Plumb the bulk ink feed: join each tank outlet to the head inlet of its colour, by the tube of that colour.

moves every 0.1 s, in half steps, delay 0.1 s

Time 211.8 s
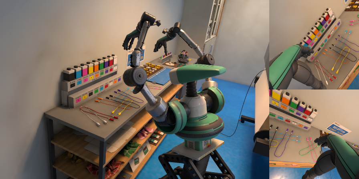C523 R556587646500600500436500577096t515488623i521606624m504606625r487607622l472604602e638592629 L507571573500600500564500423096t515512623i521394624m504394625r487393622l472396602e508589505

hold
Lm500502500
Li498500500m500519499r500511501l500502501
Li496500500m500544485r500542494l502524507
Li495500500m502554462r502563467l506554496
Lm502540457r503550448l507560468
Li498500500m502516470l505537455
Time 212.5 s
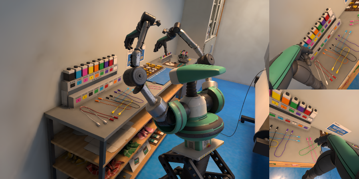C523 R556587646500600500436500577096t515488623i521606624m504606625r487607622l472604602e638592629 L507571573500600500564500423076t515512623i517395624m505448598r489451601l476439605e508589505

Ll501510466
Lm500501494l500500486
Lm500500496r500499495l500499494
Rm500498500 Lm500500497
Ri498500500m500481499r500489501l500498501 Lr500500498
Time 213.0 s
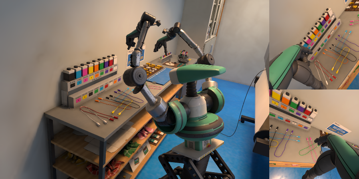C523 R556587646500600500436500577096t515488623i521606624m504606625r487607622l472604602e638592629 L507571573500600500564500423072t515512623i515394624m506456575r490460568l479461561e508589505

Ri496500500m500456485r500458494l502476507 Lr500500499
Ri495500500m502446462r502437467l506446496
Rm502460457r503451448l507440468
Ri498500500m502483470l505463455
Rl501490466
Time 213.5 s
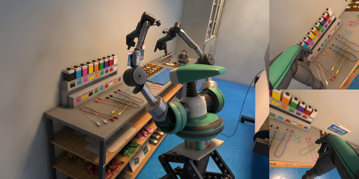C523 R556587646500600500436500577072t515488623i516604624m506545585r490540580l478541585e638592629 L507571573500600500564500423072t515512623i515394624m506456575r490460566l479461560e508589505

Rm500499494l500500486
Rm500500495r500500495l500501494
R502492496 L502492496
R505474496502500501500e494488504 L505476494502500501500e506478492
R505456494e491476504 L506458492e507460490
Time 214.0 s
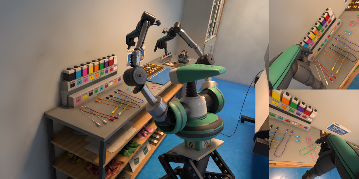C523 R556586645500600500436500577072t515488623i515606624m506543574r490540567l479539560e638592628 L507570573500600500564500423072t515512623i515394624m506456575r490460566l479461560e508589505

R506442492e490462497 L506444492e509448496
R503446495e490460493 L505446496e506452505
R499454502e495460493 L499454502e504456505
R497462505e498462495 L495462504e502460501
R495466504e497464496 L495464506e502462501
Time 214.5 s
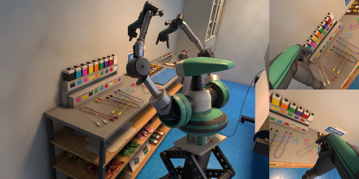C523 R557571644499600501436499577072t515488623i515606624m506543574r490540566l479539560e636583627 L508556572500600501564501423072t515512623i515394624m506456575r490460566l479461560e510577504

R495470504e499466497 L497468505e498464499
R495484504498500499500e501476503 L497482505e494472495
R497498505e499492506 L495498504498500499500
hold
hold
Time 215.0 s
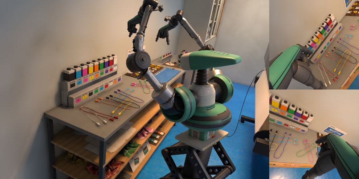C523 R556567645500600500436500577072t515488623i515606624m506543574r490540566l479539560e635576627 L507551573500600500563500423072t515512623i515394624m506456575r490460566l479461560e510569504

R500498500
hold
hold
R496500494498500504500
R487504491493498510500
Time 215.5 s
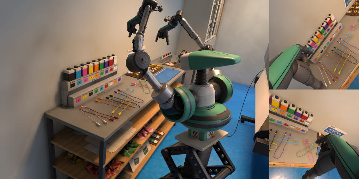C523 R556567645500600500436500577072t515488623i515606624m506543574r490540566l479539560e635576627 L507551573500600500563500423072t515512623i515394624m506456575r490460566l479461560e510569504

R475510487486496515500
R465512480476496521500
R459512470468494527500e503522515
R453510460460494534500e511526519
R451506450449496539500e513532522
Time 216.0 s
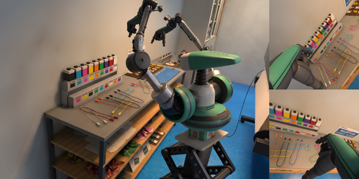C523 R547570639482596480432503574072t515488623i515606624m506543574r490540566l479539560e635580630 L507551573500600500563499423072t515512623i515394624m506456575r490460566l479461560e510570504

R453496442436498542500e511540526
R460482437423498541500e512550529
R468464434411498542500e517550529
R482448439397500539500e519554528
R499432450384500533500e525560526
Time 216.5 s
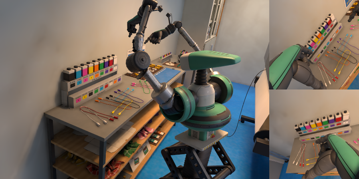C523 R535564621454552428427524564072t515488623i515606624m506543574r490540566l479539560e638591637 L507551573500600500563500423072t515512623i515394624m506456575r490460566l479461560e510569504

R516418472372498527500e528566525
R532406498361494521500e529568522
R547404531351490514500e536572518
R558414563345484509500e540570514
R563432593339478503500
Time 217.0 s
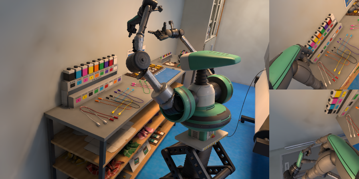C523 R543537620456443430418557504072t515488623i515606624m506543574r490540566l479539560e646607643 L507551573500600500563500423072t515512623i515394624m506456575r490460566l479461560e510570504

R563458618335470499500
R560492634334464496500
R552528641335460497500
R544562635335458497500
R533596620337458498500
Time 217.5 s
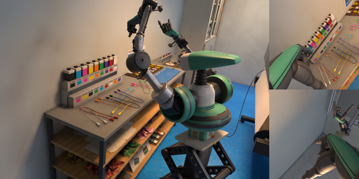C523 R558533657456420541433498426072t515488623i515606624m506543574r490540566l479539560e658623643 L507551573500600500563500423072t515512623i515394624m506456575r490460566l479461560e510570504

R525622596341460500500
R520644571343466501500e553538480
R521656547350476500500e557524477
R527658527362488497500
R537652516378502494500
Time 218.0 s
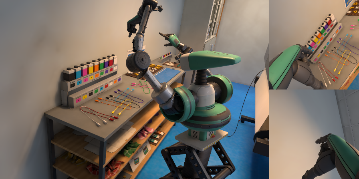C523 R563572679435518573452415478072t515488623i515606624m506543574r490540566l479539560e673633638 L507551573500600500563500423072t515512623i515394624m506456575r490460566l479461560e510570504

R549640509393516490500
R560626506408526487500
R566612502421532484500e540488480
R569598497432534483500e531488482
R568586490443536484500e529488483
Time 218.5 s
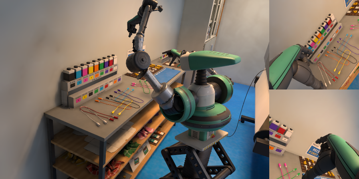C523 R578609680449576540450436558072t515488623i515606624m506543574r490540566l479539560e686632632 L507551573500600500563500423072t515512623i515394624m506456575r490460566l479461560e510570504

R565574486452534484500e524482483
R560562483458532485500e521482486
R554548483466530487500e514484489
R548540484473526486500e510492494
R539530486479520489500
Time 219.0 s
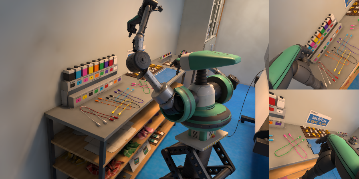C523 R594627675468593519467471590072t515488623i515606624m506543574r490540566l479539560e693628627 L507551573500600500563500423072t515512623i515394624m506456575r490460566l479461560e510570504

R529524488484516492500
R521512490490512493500
R512506495
R505502498498502499500
hold
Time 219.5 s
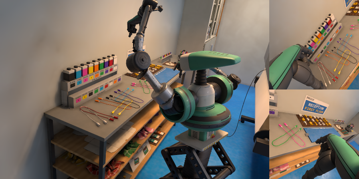C523 R601632672476596512475482595072t515488623i515606624m506543574r490540566l479539560e695626626 L507551573500600500563500423072t515512623i515394624m506456575r490460566l479461560e510570504

hold
hold
B501498501
B503494502
B505488504
B507482506
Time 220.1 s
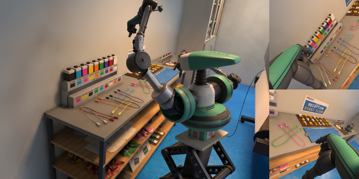C523 R601631673476596512475482595072t515488623i515606624m506543574r490540566l479539560e695625627 L507551574500600500564500423072t515512623i515394624m506456575r490460566l479461560e510570505

B510476508
B513471509
B515466511
B517461513
B519456515
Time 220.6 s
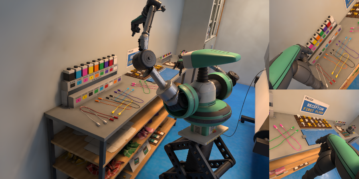C523 R603632687475596511472482594072t515488623i515606624m506543574r490540566l479539560e699625642 L513551585500600500566500425072t515512623i515394624m506456575r490460566l479461560e517570514

B521452516
B523448517
B525445518
B526441520
B527438521
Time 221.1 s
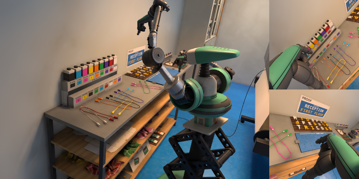C523 R606632713474596509466482592072t515488623i515606624m506543574r490540566l479539560e704625673 L522551605500600500571500429072t515512623i515394624m506456575r490460566l479461560e531570534

B528436522
B530434522
B530433522
B531432522
B531431523
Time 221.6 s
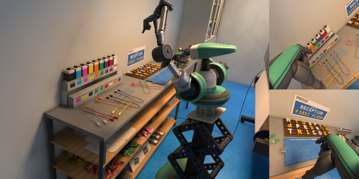C523 R607632746474596507459482589072t515488623i515606624m506543574r490540566l479539560e708625713 L532551632500600500576500435072t515512623i515394624m506456575r490460566l479461560e546570561

B531431523
B530432523
B530433523
B529434522
B529436521
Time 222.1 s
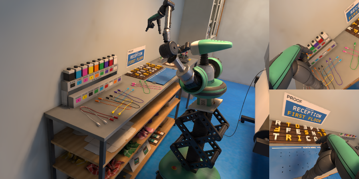C523 R605632781473596505451482586072t515488623i515606624m506543574r490540566l479539560e709625756 L541551661500600500582500442072t515512623i515394624m506456575r490460566l479461560e560570591

B528438520
B526441520
B524444519
B523448517
B521452516
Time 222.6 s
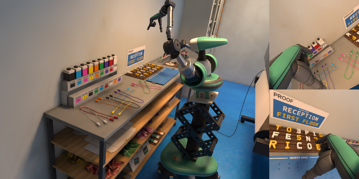C523 R601632811473596503445482582072t515488623i515606624m506543574r490540566l479539560e706625795 L546551686500600500586500448072t515512623i515394624m506456575r490460566l479461560e571570619

B519457515
B517461513
B515466511
B512471509
B510477508
